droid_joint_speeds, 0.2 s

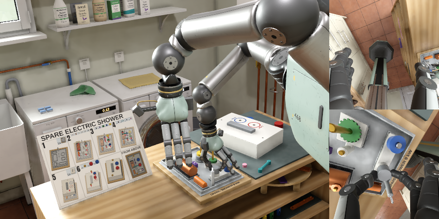R joints 49 95 -84 119 -62 -5 -31, 258 -467 85, -11 9 -99, -77 62 15, 23, tips 0 -21 144, 23 84 143, 0 20 146, -23 82 143. L joints 138 3 -117 94 -63 46 -89, 483 -28 439, 0 0 -100, 0 -100 0, 126, tips 0 76 145, 23 -74 147, 0 -74 147, -23 -74 147. Torso joints 909. Base. Camera 604 825 903, -11 -92 -38, -99 15 -6

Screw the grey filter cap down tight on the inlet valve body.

[0.61, 0.23, -0.74, 0.05, 0.40, 0.07, 1.86, 0.93, 0.000, 0.000, 0.000, 0.000, 0.000, 0.000, 0.000, 0.000, 0.000, 0.000, -0.007, 0.002, 0.00, 0.00, -0.01, 0.01, 0.02, 0.00, 0.01, 0.00, 0.000, 0.000, 0.000, 0.000, 0.000, 0.000, 0.000, 0.000, 0.000, 0.000, 0.000, 0.000, 0.005, 0.000, 0.000, 0.00]
